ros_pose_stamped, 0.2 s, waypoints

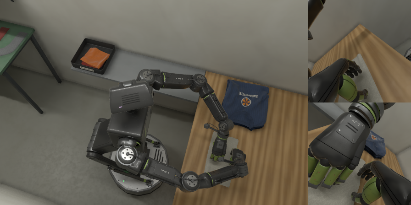R 613 -29 59, 0 1 -100, 19 98 1, 48, tips 15 15 124, 21 78 125, 4 79 125, -13 79 122, -28 80 109. L 503 -13 57, 1 1 -100, 8 100 1, 48, tips 15 -15 124, 21 -78 125, 4 -79 125, -13 -79 122, -28 -80 109. Base. Camera 227 -493 1464, -9 47 -88, 98 19 0
right_pose: {position: {x: 0.6134, y: -0.0293, z: 0.0595}, orientation: {x: -0.093, y: -0.996, z: -0.003, w: 0.002}}
right_gripper: {position: 0.0478}
right_thumb: {thumb_x: 0.0152, thumb_y: 0.0155, thumb_z: 0.1242}
right_index: {index_x: 0.0211, index_y: 0.0780, index_z: 0.1252}
right_middle: {middle_x: 0.0042, middle_y: 0.0785, middle_z: 0.1254}
right_ring: {ring_x: -0.0125, ring_y: 0.0787, ring_z: 0.1217}
right_little: {little_x: -0.0277, little_y: 0.0804, little_z: 0.1092}
left_pose: {position: {x: 0.5033, y: -0.0128, z: 0.0569}, orientation: {x: 0.040, y: 0.999, z: 0.003, w: 0.004}}
left_gripper: {position: 0.0480}
left_thumb: {thumb_x: 0.0151, thumb_y: -0.0154, thumb_z: 0.1241}
left_index: {index_x: 0.0212, index_y: -0.0783, index_z: 0.1253}
left_middle: {middle_x: 0.0039, middle_y: -0.0785, middle_z: 0.1255}
left_ring: {ring_x: -0.0128, ring_y: -0.0788, ring_z: 0.1218}
left_little: {little_x: -0.0275, little_y: -0.0804, little_z: 0.1094}
base: {forward: 0.0000, left: 0.0000, turn_left: 0.000}

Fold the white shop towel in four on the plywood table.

right_pose: {position: {x: 0.6139, y: -0.0292, z: 0.0560}, orientation: {x: -0.092, y: -0.996, z: -0.003, w: 0.003}}
left_pose: {position: {x: 0.5031, y: -0.0129, z: 0.0531}, orientation: {x: 0.040, y: 0.999, z: 0.003, w: 0.004}}
